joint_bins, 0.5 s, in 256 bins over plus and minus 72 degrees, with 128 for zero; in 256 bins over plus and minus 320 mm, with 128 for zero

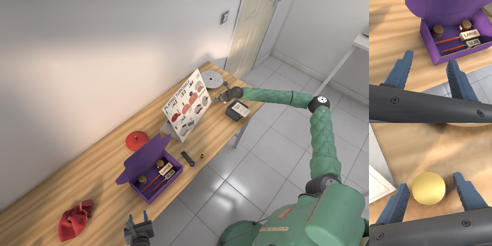R joints 95 67 -103 97 -116 51 45, 901 -524 22, 62 -4 -78, -7 -100 0, 66. L joints 134 93 -116 129 -88 53 8, 638 443 238, 68 -40 -62, -50 -86 0, 51. Torso joints 545. Base. Camera 384 471 1249, 36 -43 -82, -73 -68 4

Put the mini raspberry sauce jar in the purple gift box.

128 128 128 128 128 128 128 61 128 128 128 128 128 128 128 118 128 128 128 128
